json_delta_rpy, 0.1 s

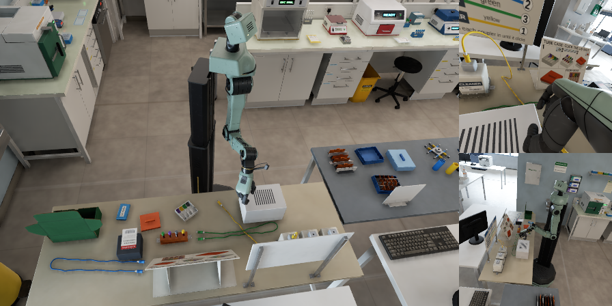R 243 -345 193, 28 4 -96, -30 -95 -13, 22, tips 22 28 128, 22 85 130, 8 52 90, -13 48 79. Base. Camera 220 -1253 1571, -8 66 -75, 98 19 6

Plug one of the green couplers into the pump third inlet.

{"arm": {"position": {"x": -19.3, "y": -15.4, "z": -6.0}, "rotation": {"roll": -0.3, "pitch": -1.2, "yaw": -8.9}}}
